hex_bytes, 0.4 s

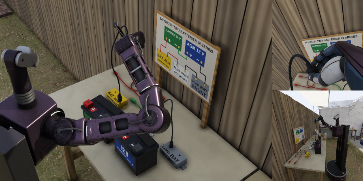R -31 706 1134, -43 54 72, 86 0 51, 12, tips 13 26 105, 20 51 106, 5 51 105, -8 36 47, -18 35 42. Base. Camera 2115, 0 65 76, 100 0 0

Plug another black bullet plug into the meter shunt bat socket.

7C180C798802815803FE78008008008008008008008008008008008008008008006EB527602
